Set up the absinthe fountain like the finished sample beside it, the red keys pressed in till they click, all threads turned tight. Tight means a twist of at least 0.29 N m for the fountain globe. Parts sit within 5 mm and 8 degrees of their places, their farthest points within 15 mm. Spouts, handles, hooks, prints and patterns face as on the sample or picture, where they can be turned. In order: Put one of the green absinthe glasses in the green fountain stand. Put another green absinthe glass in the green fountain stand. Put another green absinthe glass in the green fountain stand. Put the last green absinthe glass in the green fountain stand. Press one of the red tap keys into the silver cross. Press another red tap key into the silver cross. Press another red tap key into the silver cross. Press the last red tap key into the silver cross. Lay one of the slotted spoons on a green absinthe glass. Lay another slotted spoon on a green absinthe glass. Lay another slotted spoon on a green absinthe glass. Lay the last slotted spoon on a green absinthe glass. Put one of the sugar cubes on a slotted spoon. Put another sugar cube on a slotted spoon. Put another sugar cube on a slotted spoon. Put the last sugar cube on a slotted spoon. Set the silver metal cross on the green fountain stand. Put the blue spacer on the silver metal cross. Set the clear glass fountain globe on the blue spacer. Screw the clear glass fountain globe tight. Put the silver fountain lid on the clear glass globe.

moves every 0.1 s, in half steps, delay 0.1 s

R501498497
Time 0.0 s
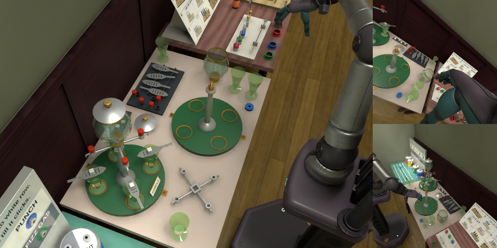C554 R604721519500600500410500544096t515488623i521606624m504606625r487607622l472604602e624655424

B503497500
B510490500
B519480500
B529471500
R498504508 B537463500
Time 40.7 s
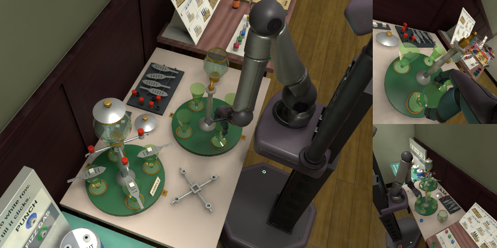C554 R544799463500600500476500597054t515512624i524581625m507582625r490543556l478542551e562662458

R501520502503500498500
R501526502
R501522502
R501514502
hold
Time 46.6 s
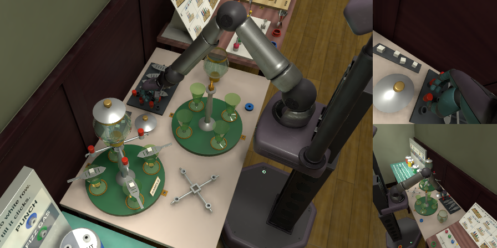C554 R469818511500600500410501544025t515526624i523566625m506568625r490540566l478539559e544694499

Rt500504500i500495500m500496500
Rt500504500i500496500m500496500
Rt500502500m500496500
Rt500499500i500501500m500496500
Rm500495500
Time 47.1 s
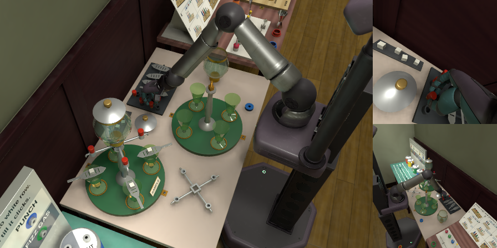C554 R469823510500600500410500544015t515531625i524561626m506562625r490540566l478539559e544697501

Rt500506498i500497499m500500499r500500499
Rt501512497i499494499m500499499r500500497l501500498
Rt500509498i500496499m500500499
Rm500498499r500500497l501500497
Ri499495498m500496498r500500497
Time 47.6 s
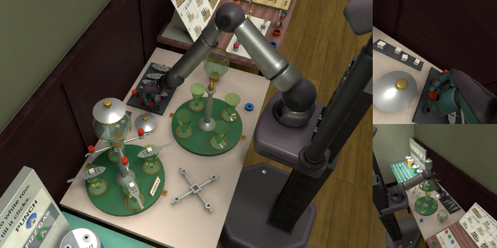C554 R469823510500600500410500544014t515532624i524561626m506561625r490540564l479539558e543697501

Rt501508498r500500497l500500498
Rr500500497l500500498
Rt502508498m500497499r500500497l500500498
hold
Rr500501498l500501498
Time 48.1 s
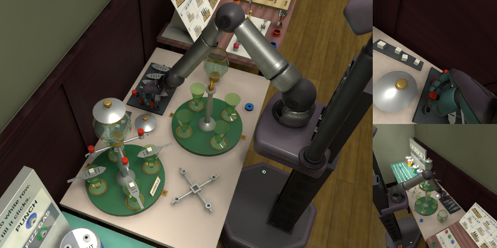C554 R469823510500600500410500544013t515532624i524560625m506561625r490540560l479539554e543697501

hold
R502494499
R502474496r499501499l500501499
R509450488
R521430461e522436460
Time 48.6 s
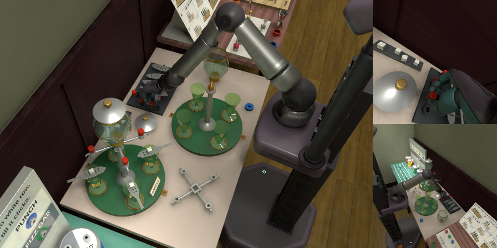C554 R469821510500600500410500544014t515532624i524560625m506561625r490541558l478541552e544696501

R534420434r500501499
R546422408
R554426394
R559434383t502509498i499495499m500496499r500501499
R564440383t502510497i499494498e537434442
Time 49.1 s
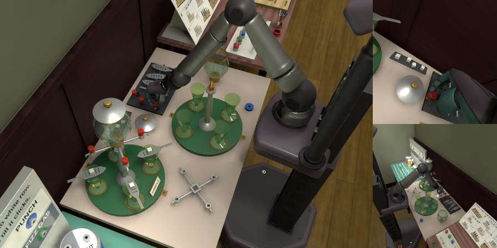C554 R476807496500600500410500544014t515532624i524560625m506561625r490542557l478541552e549682492

R566448379t502511497i499493498m500495498l500501499e535442443
R570452381t501511497e535448443
R574460381e532454442
R579468381e529460444
R582482381e518472449
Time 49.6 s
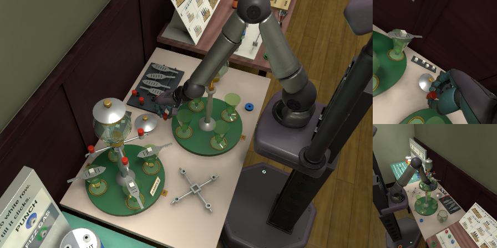C554 R487798474500600500410500544013t515532624i524560625m507561625r490543556l478542551e557670480

R584496382t501508498i499495499m499497499e504484453
R583510383e487498456
R582522381i499495498e470512455
R576530380e453524451
R575534378t501509498i499494498e444532443
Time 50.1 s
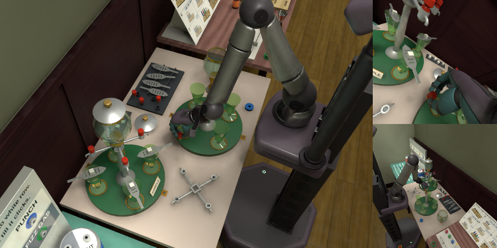C554 R504798449500600500410500544013t515532624i524560626m506561625r490543556l478542551e557667471

R571534376e436540434
R569534375t501510497m500496498e435546425
R566534375i498493498
R563536374
R562536372t501511497
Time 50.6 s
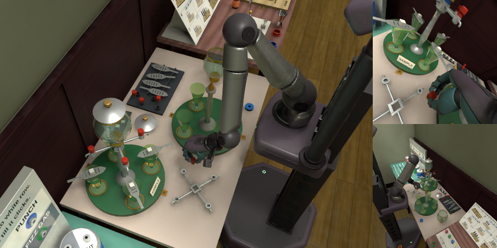C554 R517805424500600500410500544013t515532624i524560626m506560625r490543556l478542551e545675458

R560538373
R560542376
R557544380
R551548396
R540548416
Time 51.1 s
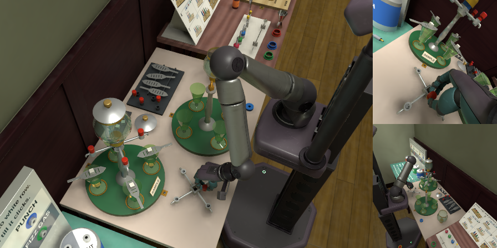C554 R528813400500600500410500544013t515533624i524560626m506560625r490543556l478542551e536687438

R527536448
R515520474
hold
hold
hold
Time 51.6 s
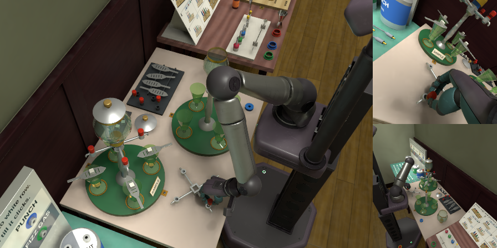C554 R532818391500600500410500544013t515533624i524560626m506560625r490543556l478542551e534695426

R498506501498500501500
R496510500498500504500
R495514503
R498514501
R500514500
R501512502498500501500
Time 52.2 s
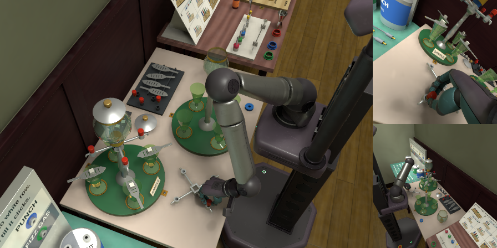C554 R531820391499600499410499544013t515533624i524560626m506560625r490543556l478542551e533697426

R501508502
R501504502
hold
hold
hold
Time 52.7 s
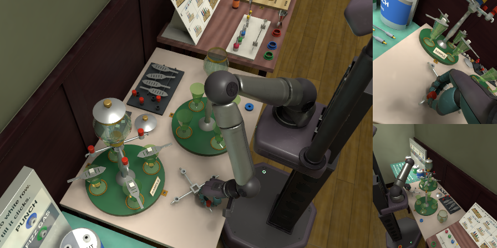C554 R531822391498600498410499544013t515533624i524560626m506560625r490543556l478542551e533699425

R503508501t502518494i498488496m500493497r500500501l501499501
R503516501t503528489i497483493m500488495
R503524501t504529488
R501524502t504530487i497483492m500487494r500500499
R501522502t504526490i497484494m500489495l500501499
R503522501t504528489i497484494m499488495
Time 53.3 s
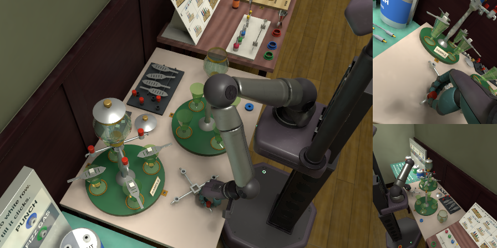C554 R531825391498600498410499544011t515533624i524559625m506560624r490543557l479541552e532701424

R503524501t504530486i497485494m499487494
Rt504530487
R501514502
R503502501
R503490501
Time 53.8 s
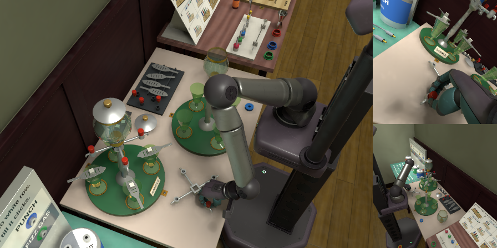C554 R531825391498600498410499544011t514533624i523559625m506559624r490543556l478542551e532701423

R503482501
R503482501
Rt504527489i498486495m499488495
Rt503521492i498488496m500490496
R501494502
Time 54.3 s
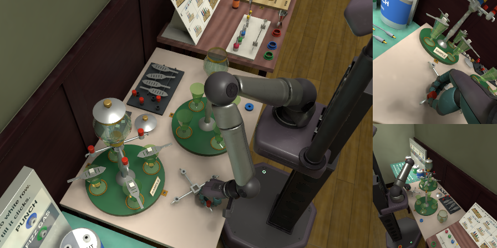C554 R532823391498600498410499544011t515534624i524560625m505560625r490543556l478542551e533699424

hold
hold
R501504502
R503510501
R503510501
hold
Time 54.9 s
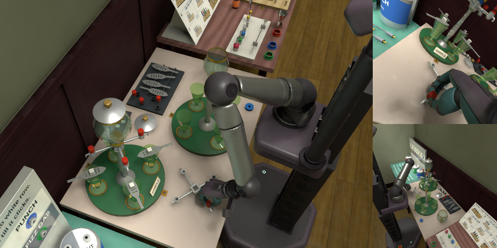C554 R531823391498600498410499544011t515534624i524560626m507560625r490543556l478542551e533699424

R501502502
hold
Rt502522492m499489495
Rt502525490i497486494m499487493
Rt502521493i498489496m499490495
Rt501507498i499496499m500497499
Rt500499500i500502501m500502501
Rt500497499i500504500m501504500
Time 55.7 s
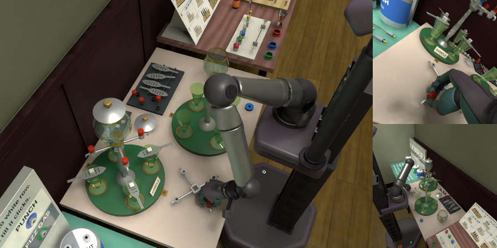C554 R531824391498600498410499544012t515533624i524559625m506560625r490543556l478542551e532700424

Rt500496500i500505500m501505500
Rt500492500i500510499m500509500r500500503l500498503
Rt500494500i500507499m500506500r500499504l500499503
Ri500504500r500498507l501498505
Rr500499504l500499502
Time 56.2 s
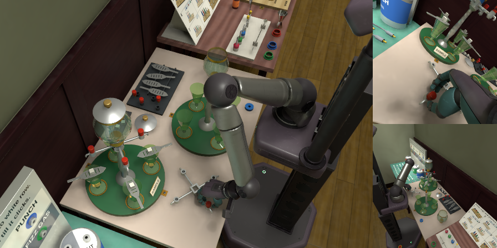C554 R531824391498600498410499544027t515526624i524568625m507568625r490542557l478541552e532700424

Ri500499500r500500504l500500502
R503496501r500500502l501499503
R503480501r500500502
R499464503r500500502l501499503
R481466512r500500502l500500502
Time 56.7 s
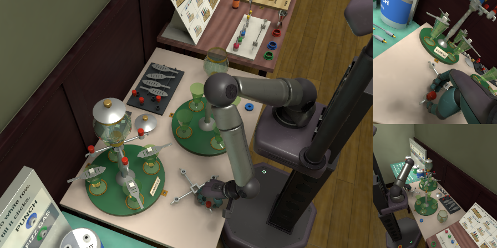C554 R531824391498600498410499544030t515524624i524569625m507570625r490541564l479539557e533700424

R463480520r500499501
R465500519
R475512513
R491518505
R499520503
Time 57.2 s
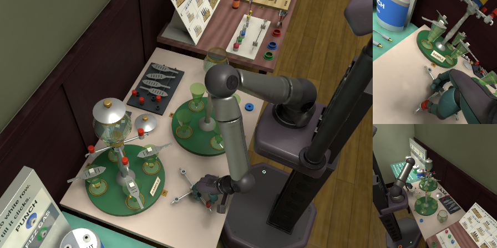C554 R527820393498600498410499544030t515524624i524569625m507570625r490540566l479539560e533696429

R501524502t501501501e489526493
R501526502e488530491
R501528502
R500526504t502500501
R500518504t503500502
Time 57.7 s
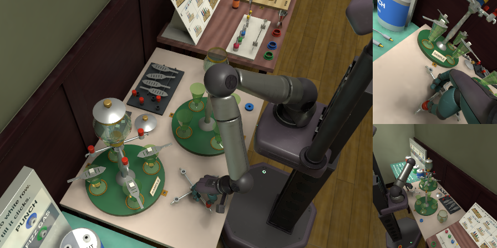C554 R526821393499600497410501544029t513525623i524569625m507570625r490540566l479539560e532697430

R500508504
R500496504t504500502
R502488503
R504486502
hold
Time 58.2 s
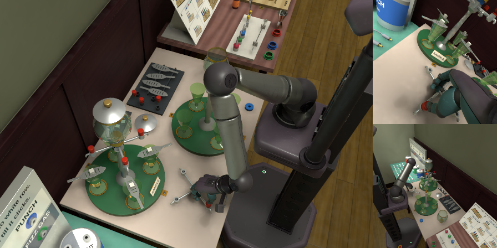C554 R526820394500600497410501544030t515524625i524569625m507570625r490540566l479539560e532696431

Rt499500499
Rt498500499
hold
hold
R497472514t500498500i500502500m500502500
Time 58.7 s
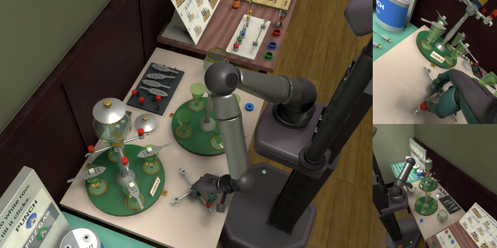C554 R526819394498600498410499544029t515525625i524569625m507570625r490540566l479539560e533695430

R492444529
R481422557t500498500
R474416584
R466422605
R462428618
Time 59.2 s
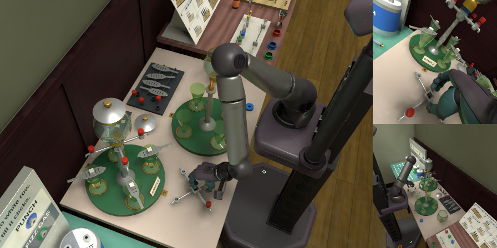C554 R524809400498600498410499544033t515523625i524571625m507571625r490540566l479539560e537685439

R458438622
R453444626
R450450628502500499500
R444456626
R439462625
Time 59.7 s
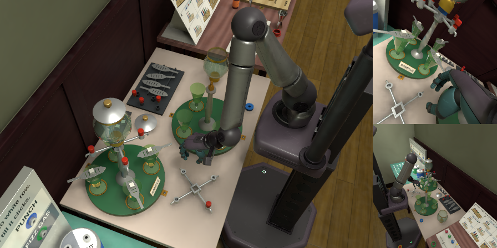C554 R515797424499600498410500544034t515522625i524571625m507572625r490540566l479539560e551670459

R430468623
R425478622
R419490620e515504554
R419504620503500501500e497516556
R423516623e484526557
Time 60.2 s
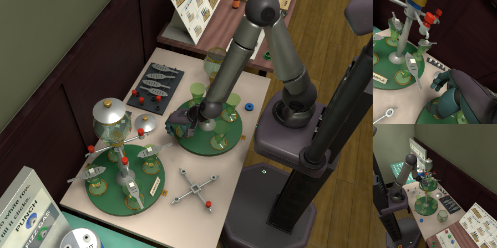C554 R501792447499600498410500544034t515522625i524571625m507572625r490540566l479539560e561665470

R431524625e479530558
R441532628e477534559
R450536632e480538562
R458538634e481540564
R464538635500502500500e484542566
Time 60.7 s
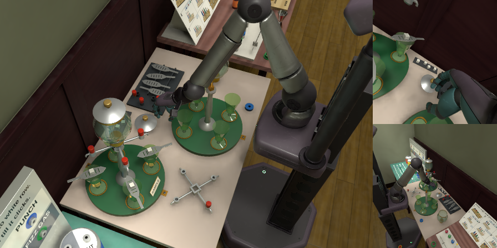C554 R486797474500600499410500544034t515522625i524571625m507572625r490540566l479539560e557671482

R469540637e487544567
R472542637e490548567
R475544635e490552567
R477548634e489556566
R480550628e488560564
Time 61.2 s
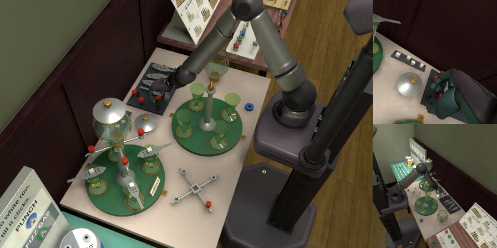C554 R480806500500600499410500544034t515522625i524571625m507572625r490540566l479539560e554679494

R484554611503500501500e489562561
R489552589e491560555
R495538557e495546541
hold
hold
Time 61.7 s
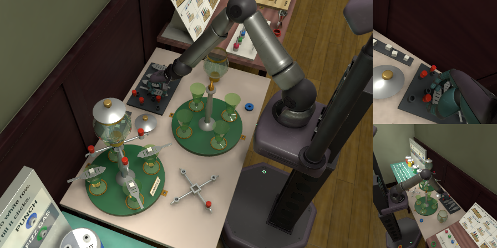C554 R477815519500600500410500544034t515522625i524571625m507572625r490540566l479539560e552690505

R501502502
hold
hold
R502512496t500506500i500496500m500495500
R504526495
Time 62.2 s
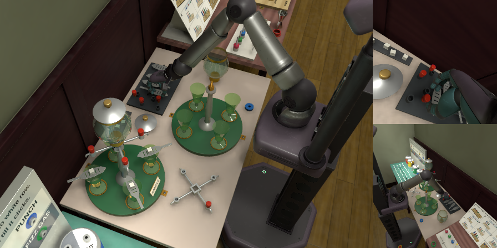C554 R476816520500600500410500544034t515522625i524571625m507571625r490540566l479539560e553691507

R504538495t500506500i500496500
R502538496t500505500i500496500m500495500
R501528497t500504500i500496500
R502516499t500504500i500496500m500495500
Rt500505500i500496500m500495500
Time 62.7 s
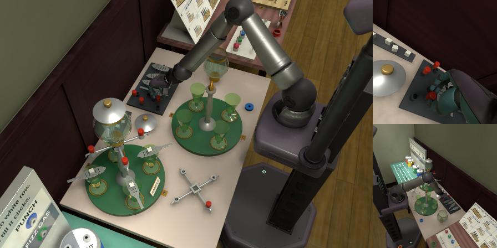C554 R477823519500600500410500544017t515531625i524564625m507563625r490540566l479539560e552697511

Rt499500500i500496500m500495500
Ri500495500m500501500
Rt500506498i499499499m499499499
Rt501512496i499499499m499497498r500501498l500500498
Rt502511497r500500497
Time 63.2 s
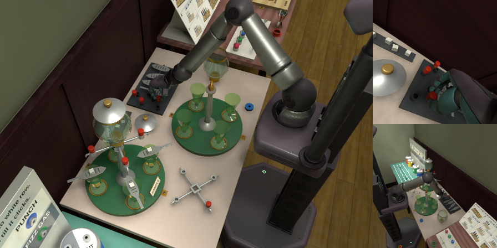C554 R477823519500600500410500544014t515532625i524561625m506562625r490540566l479539560e552698511

Ri499497499l501500497
Rt501507499i499496499r500500497
R502498499r500500497l501501497
Rr500500497
hold
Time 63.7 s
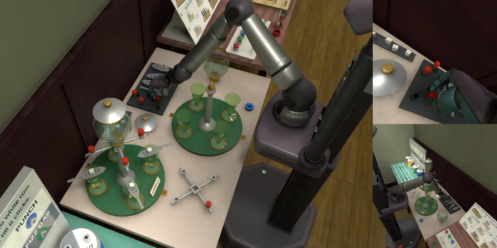C554 R477823519500600500410500544013t516533625i524562625m506561625r490540562l479539556e552698511

Rt500508498r500500497l500500498
hold
hold
R503476493r499501499l500501499
R507452481
R514430454
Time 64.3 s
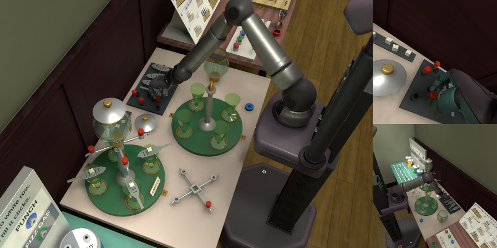C554 R477823519500600500410500544013t515533625i524562625m506562625r490540558l479540553e552697511

R524420424r500501499l500501499e516422443
R531420401e521420435
R535420389e523420431
R540424381r500501499
R541428380t500509497m500495498
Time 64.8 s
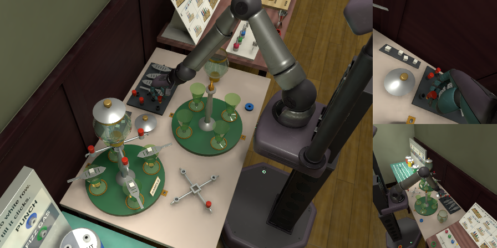C554 R481808505499600500410499544013t515533625i524562625m506562625r490542557l478542552e555683501

R544432377t500508498m500496499r500501499
R549436378t500509497i499495498m500495498
R554438377
R555444376t500510497m500494498
R560450376t500509497i500496499m500495498
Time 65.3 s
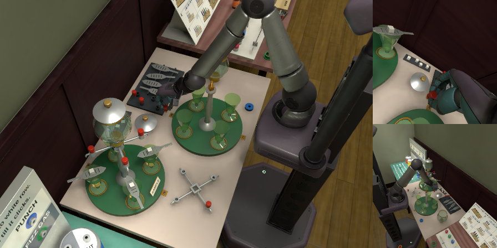C554 R489795481499600501410499545013t515533624i523562625m506561625r490543556l478542551e561669485

R561460375t501511497i500495499
R562472372e524474448
R558486370m500494498
R550504368
R541520364
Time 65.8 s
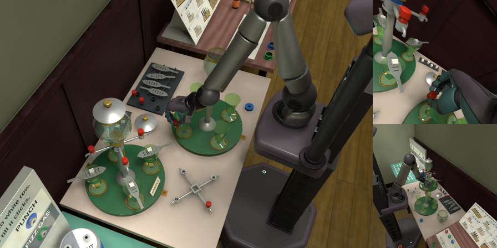C554 R500787456499600501411499545013t515533624i524561625m506561625r490543556l478542551e567662472

R529536364
R518546366
R508554368
R502560370497500499500
R495566371
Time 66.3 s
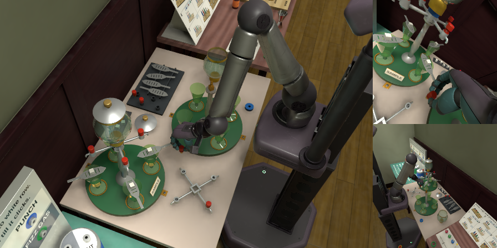C554 R505794430500600501410499544013t515533624i524561625m506561625r490543556l478542551e553669463

R491572376
R487578381
R486580391
R488580409
R490574431
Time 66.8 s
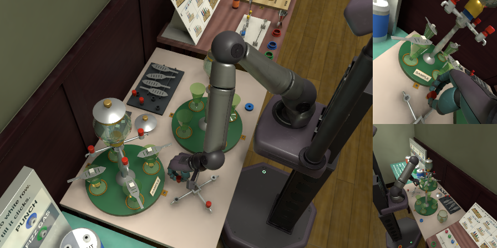C554 R503808406500600500410500544013t515533624i524561625m506561625r490543556l478542551e536685448

R495554458
hold
hold
hold
hold
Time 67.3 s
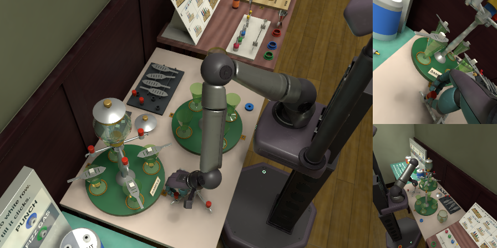C554 R501818397500600500410500544013t515533624i524561625m506561625r490543556l478542551e530695439

R503504501501500502500
R503510501
R503512501504500502500
R503514501
R501512502
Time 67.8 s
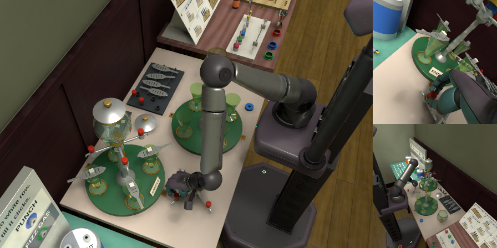C554 R501820397500600500410499544013t515533624i524561625m506561625r490543556l478542551e530696438

R501512502
R501508502
hold
hold
hold
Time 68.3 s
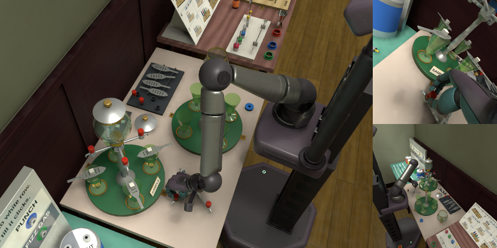C554 R501822397499600501410499544013t515533624i524561625m506561625r490543556l478542551e529698437

R503508501t502514496i498493498m500492497
R503516501t503523491i497488496m499488495r500500501
R503522501t504529487i497485494m499485493
R503524501t504530487r500501500
R503520501t503522492i498488496m500489495l500500499
R503522501t503524491i498488496m500488495
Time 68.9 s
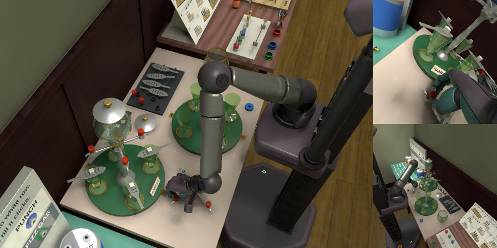C554 R501824397499600501410498544011t515534624i523561625m506560625r490542557l478542551e528700436

R503522501t503527489i498487495m500487494
Rt504531487i498486495m500486494
R503512501t504531486
R503502501
R503490501
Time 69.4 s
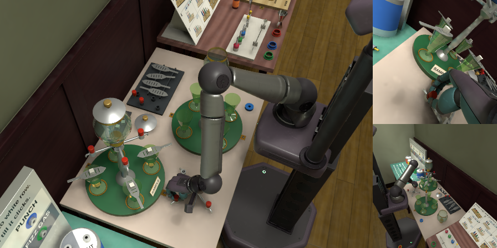C554 R501825397498600501411498545011t515534624i523560625m506560625r490543556l478542551e528701436

R503482501
R503480501
hold
hold
hold
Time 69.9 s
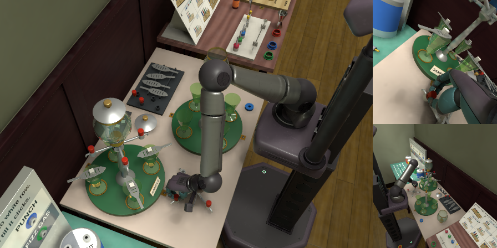C554 R501822397499600501410498544011t516534624i524561625m507561625r490543556l478542551e529699437

Rt502523491i498489496m499488494r499500499
Rt502521492m499489495
R503498501t501517494i499492497m499491496
R503506501t500506498i499497499m500497499r501500500
R503512501t500499500i500501500m501501500
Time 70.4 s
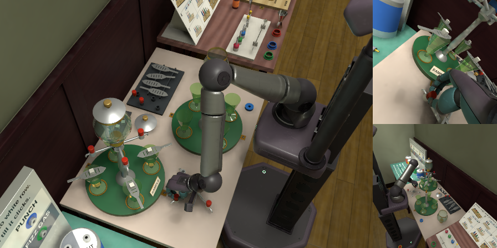C554 R501822397499600501410498544012t515534624i524561625m506561625r490543556l478542550e529698437

Rt500497500i500503500m501503500
R501502502t500496500i500505500m500505500
R501470502t500489500i500511500m500511500r500497503l501498502
R500438504i500508500m500509500r500498506l501498505
R498402515t500494500i500504500m500505500r499499504
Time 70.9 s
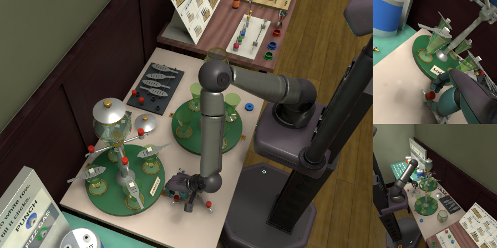C554 R501822397499600501410498544029t515525625i524570625m507569626r491542557l478541551e529699436

R494382532500504500500r499499503l500499506e547412560
R488378557500506500500m500499500r499500504
R483386579500508500500l500500504
R475404600500508500500r500500502
R470422615499508498500r500500502
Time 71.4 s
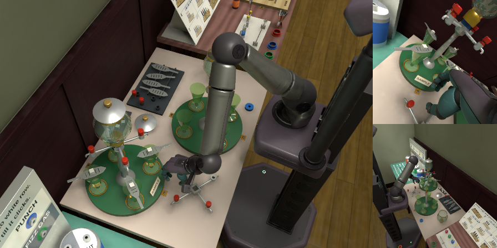C554 R499800406499600501412498547034t515522624i524571625m507571626r490541564l478539559e538683448

R465440625499510498500
R462456632500510500500
R459472636500510500500r500499501
R458486637500510500500
R456498638500510500500
